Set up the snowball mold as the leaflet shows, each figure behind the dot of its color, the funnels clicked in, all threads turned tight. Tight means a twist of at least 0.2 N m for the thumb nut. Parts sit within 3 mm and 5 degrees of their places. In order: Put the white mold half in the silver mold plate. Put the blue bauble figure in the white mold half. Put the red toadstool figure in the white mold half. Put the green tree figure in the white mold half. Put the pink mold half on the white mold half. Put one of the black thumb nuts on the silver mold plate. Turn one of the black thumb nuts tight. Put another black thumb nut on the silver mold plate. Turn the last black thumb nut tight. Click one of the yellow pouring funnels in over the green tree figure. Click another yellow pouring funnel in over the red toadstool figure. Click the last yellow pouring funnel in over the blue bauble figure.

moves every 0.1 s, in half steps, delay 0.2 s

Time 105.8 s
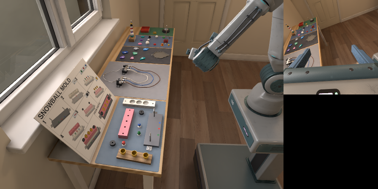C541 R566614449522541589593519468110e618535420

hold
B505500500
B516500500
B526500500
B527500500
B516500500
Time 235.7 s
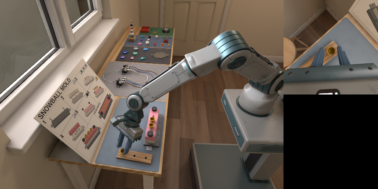C541 R473676363468590470430499572034e564573380

R501522502
R498528501
R498524501
R501514502
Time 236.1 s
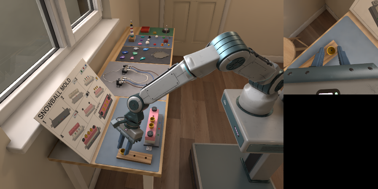C541 R473680364468590470430500572034e563575380

hold
hold
hold
R500500500500500500476
hold
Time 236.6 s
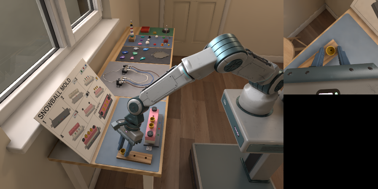C541 R474682364468590470430499572034e562575380

hold
hold
R500496500
R500484500
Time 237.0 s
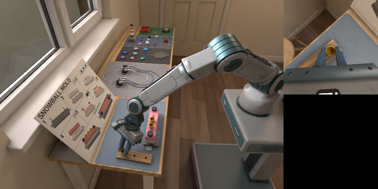C541 R474682364468590470430499572023e562575380

R500468500
R504446505
R508428511500502500500
R521420527
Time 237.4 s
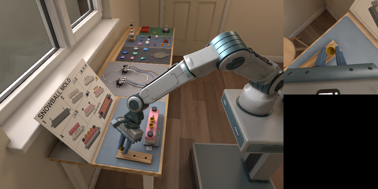C541 R474675364468590470431499572023e565572381

R534426545500504500500
R547446562e544444525
R556468573502502499500e541448531
R560486580502502499500e534454542
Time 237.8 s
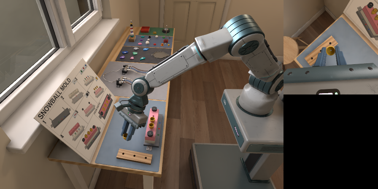C541 R481660373467590470432499574023e574560385

R561496584500504500500e531458544
R563500583
R562502581502502499500
R562508581502504499500
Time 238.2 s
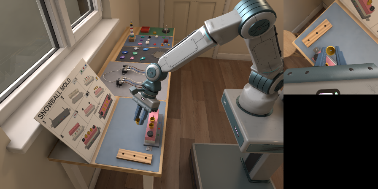C541 R494658390466590471434499575023e581550395

R559516578
R546530561
R530540540499502498500
R516538521
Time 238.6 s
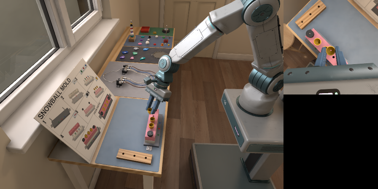C541 R506662406466590472435499576023e584546403

R506526508
R500514500
hold
hold
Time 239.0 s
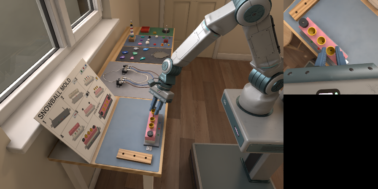C541 R508668409466590472436500577023e581548405

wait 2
R500504500
R500508500
R500512500
R500514500
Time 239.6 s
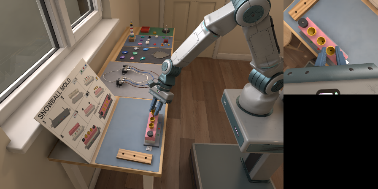C541 R508669409466590472436500577023e580548405

R500516500
R501516502
R501516502
R501520502
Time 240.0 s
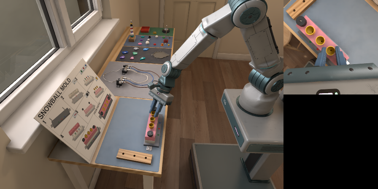C541 R508671408466590472436500577023e579549406

R500518500
R500514500
R500502500
R500492500
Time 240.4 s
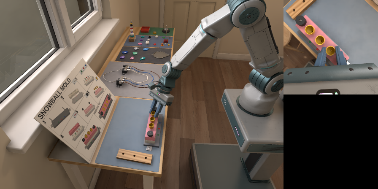C541 R508671409465589471436500577024e578549406

R500490500
hold
hold
R500490500498500501510
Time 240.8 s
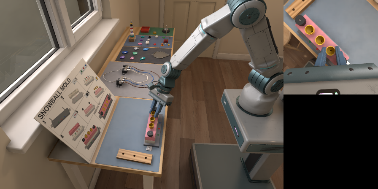C541 R508671409467590472436500577023e579549405

R500490500498500501508
hold
hold
hold
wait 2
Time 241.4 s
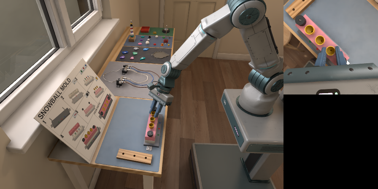C541 R508671408466590472436500577031e579549405

hold
R503492500
R503476500
R503456500500498500514
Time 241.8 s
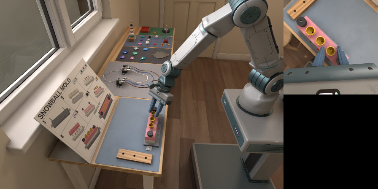C541 R508669409466590472436500577031e580548405

R506440498
R522430499500500500519
R540426497
R555430496500500500507
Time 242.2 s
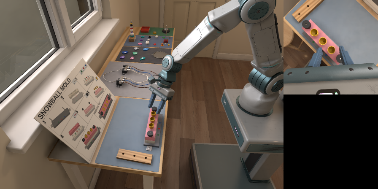C541 R510658408466590471435500576063e590543406

R562442496
R558458496
R543472497
R524486499
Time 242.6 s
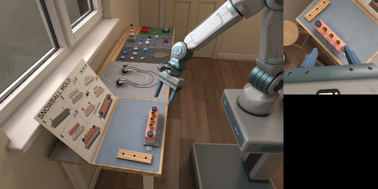C541 R521646407466589471435500576070e608535411

R509494498
hold
R500500500
hold
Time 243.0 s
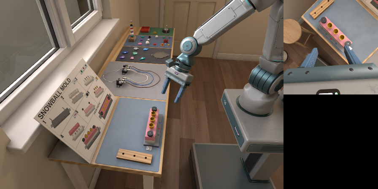C541 R526643407466590471435500576070e612534413

hold
hold
hold
hold
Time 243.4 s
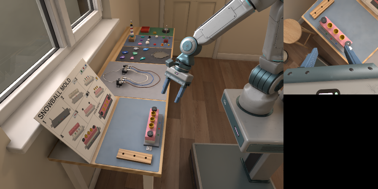C541 R526643407466590471435500576070e612534413

hold
hold
hold
hold
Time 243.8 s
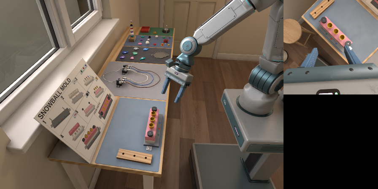C541 R526643407466590471435500576070e612534413

done
